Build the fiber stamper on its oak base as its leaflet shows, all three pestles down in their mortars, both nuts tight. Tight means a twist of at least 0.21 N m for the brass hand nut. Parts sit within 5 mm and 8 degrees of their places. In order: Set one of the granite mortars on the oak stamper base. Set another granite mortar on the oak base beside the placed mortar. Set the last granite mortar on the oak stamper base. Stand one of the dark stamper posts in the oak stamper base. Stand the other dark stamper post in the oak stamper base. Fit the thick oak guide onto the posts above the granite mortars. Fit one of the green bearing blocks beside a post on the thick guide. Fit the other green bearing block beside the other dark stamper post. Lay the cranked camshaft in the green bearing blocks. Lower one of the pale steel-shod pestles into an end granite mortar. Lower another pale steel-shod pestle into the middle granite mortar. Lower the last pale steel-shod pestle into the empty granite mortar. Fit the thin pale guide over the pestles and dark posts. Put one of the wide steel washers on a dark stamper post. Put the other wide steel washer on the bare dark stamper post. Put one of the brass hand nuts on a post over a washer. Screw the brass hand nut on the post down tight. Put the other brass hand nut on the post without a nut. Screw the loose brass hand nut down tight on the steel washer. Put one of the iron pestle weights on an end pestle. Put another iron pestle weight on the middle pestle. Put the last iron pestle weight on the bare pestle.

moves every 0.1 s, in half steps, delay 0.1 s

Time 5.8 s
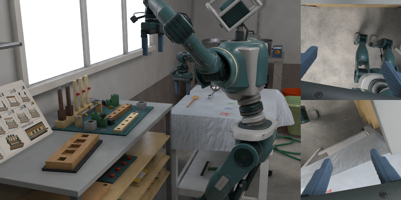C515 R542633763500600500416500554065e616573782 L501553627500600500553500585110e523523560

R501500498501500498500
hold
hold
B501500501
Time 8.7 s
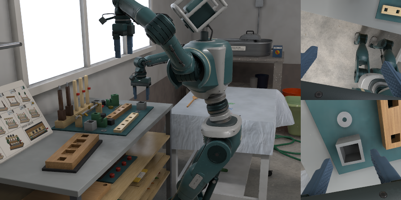C515 R481640757499600500406499534065e548576791 L471554614500600500533500594110e508523554

R500536500
R500524500
R500512500
hold
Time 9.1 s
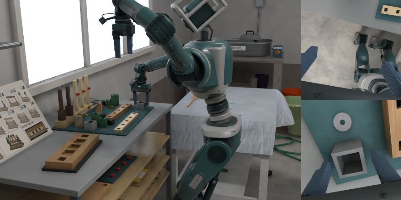C515 R481647757499600500406499534065e548578791 L471554614500600500533500594110e508523554

hold
R500498500500500500469
hold
hold
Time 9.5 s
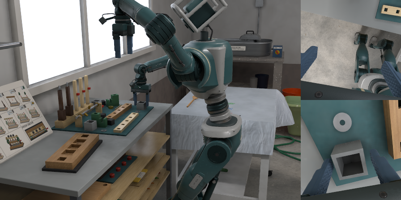C515 R481647757499600500406499534059e548578791 L471554614500600500533500594110e508523554

hold
hold
hold
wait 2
R497476501500502500500
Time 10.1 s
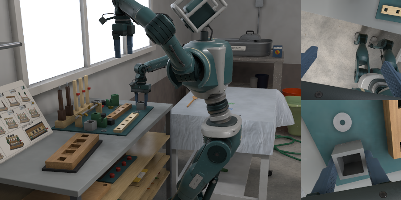C515 R481647757499600500406499534045e548578791 L471554614500600500533500594110e508523554

R495452502500510500500
R484442505500530500500
R470442508500550500500
R460452510500560500500
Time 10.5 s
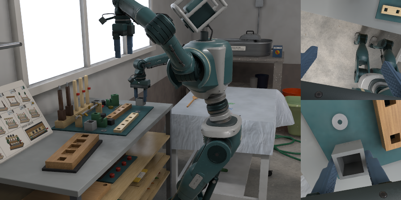C515 R480639757499600500410499544045e547576791 L471553614500600500533500594110e508523554

R458460513500566500500
R459466511500566500500e470482488
R462468511500562500500
R469474510500552500500
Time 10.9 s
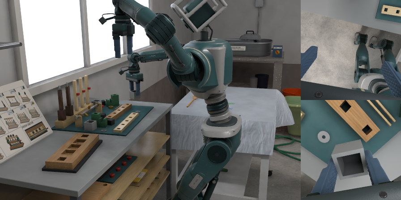C515 R470629760500600500445500583045e540572788 L471553614500600500533500594110e508523554

R477482508499536502500
R489490503501520503500
R496496500
R498498499500500500500
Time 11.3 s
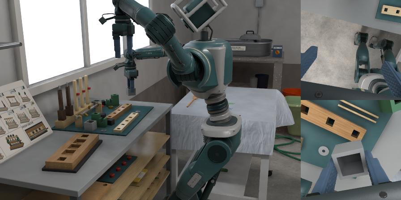C515 R466626761499600500466500594045e538571787 L471554614500600500533500594110e508523554

R500500500
hold
B500502507
B501506521
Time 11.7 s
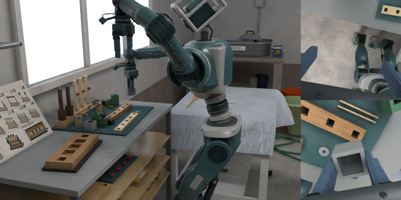C515 R466626761499600500466500594045e537571786 L471554614500600500533500595110e508523553

B502511536
B503515548
B504518559
B505520567
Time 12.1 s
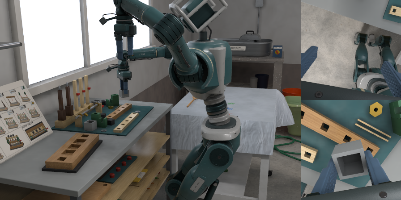C515 R454626747499600500457500590045e524571780 L474554602500600500523500597110e516523545

R500498500 B505521572
B504521573
B504521571
B504520566
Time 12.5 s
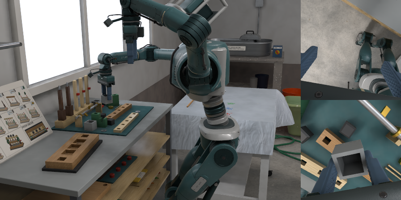C515 R434626714499600500439500579045e495571760 L483554575500600500503500600110e537523529

B504517557
B503514547
B502510534
B501506520
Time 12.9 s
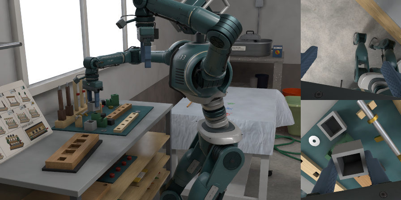C515 R422626680499600500425499566045e472571736 L497554554500600500484500599110e559523518

B501502509
B502502511
B505505524
B509509540
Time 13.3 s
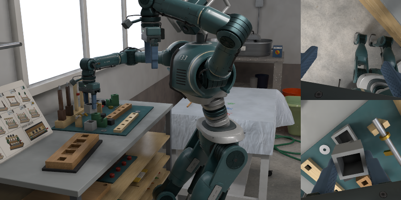C515 R420626673499600499422500563045e467571730 L500553550500600499479500598110e564523516

B511512552
B513514562
B514516568
B514517571
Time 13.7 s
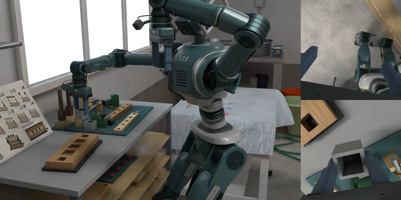C515 R413626643499600499413500549045e448571705 L512553535500600500464500593110e582523512

B514517573
B514516570
B513514564
B511512554
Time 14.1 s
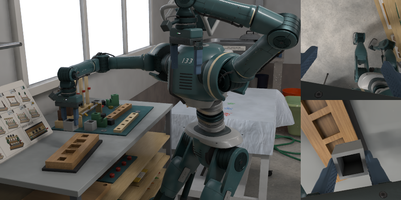C515 R411626603499600499404500529045e432571672 L531554519500600500444500583110e604523512

B509509543
B506507530
B503503515
hold
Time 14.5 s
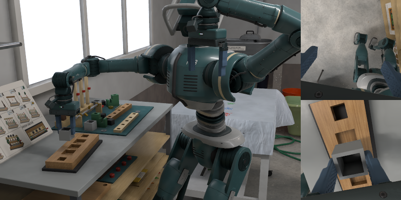C515 R413626582499600499402499518045e428571657 L543554512500600500435500576110e613523513

hold
hold
hold
R501502498
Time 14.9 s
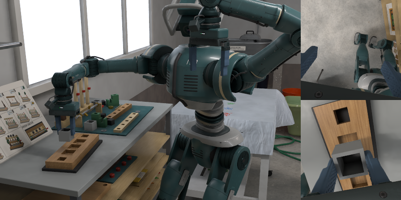C515 R413626582499600499402500518045e428571657 L542553512500600500435500576110e613523513

R500520500
R501540498
R501548498
R501540498502500501500
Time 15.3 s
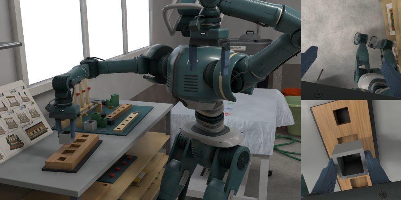C515 R413630582500600499402500518045e428573657 L543554512500600500435500576110e613523513

R501524498
hold
hold
hold
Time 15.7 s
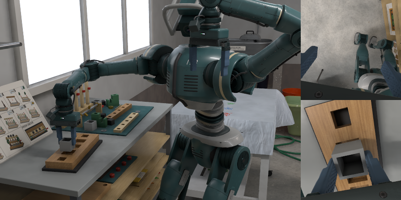C515 R413636581499600500402499518045e428575656 L543554512500600500435500576110e613523513

R502508501
R503520502499498497500
R503524502
R502520501500500500500
R500518500
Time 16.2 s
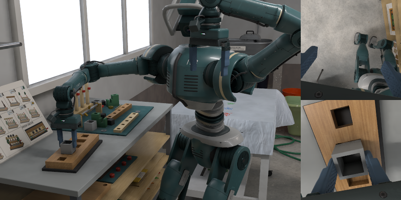C515 R414639582500600500401500517045e428577656 L543554512500600500435500576110e613523513

R500518500
R500512500
hold
hold
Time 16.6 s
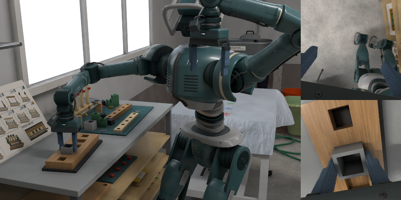C515 R414643582500600500401500517045e428578656 L543554512500600500435500576110e613523513

R500502500500500500515
R500502500500500500512
hold
hold
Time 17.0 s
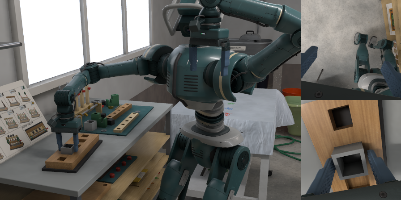C515 R414643582500600500401500517057e428578656 L543554512500600500435500576110e613523513

R500486500
R500462500
R500446500
R500446500
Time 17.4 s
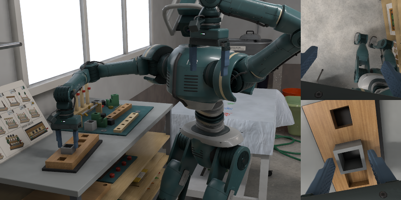C515 R414638582500600500401500517057e428577656 L543554512500600500435500576110e613523513

R500462500
R500484500
R500496500
hold
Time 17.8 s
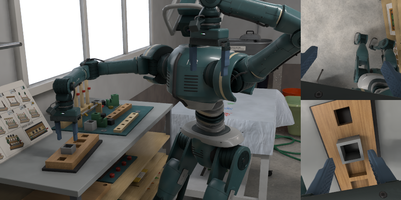C515 R414631582500600500401500517057e428574656 L543554512500600500435500576110e613523513

hold
B497498495
B489492482
B479485464
B470479448
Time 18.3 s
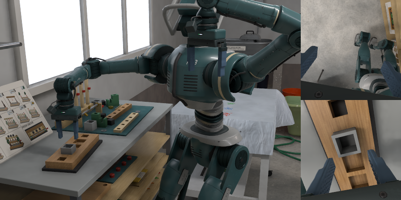C515 R414631589500600500402500521057e429574661 L540554515500600500438500578110e611523514

B465476440
B465476440
B470479448
B479484462
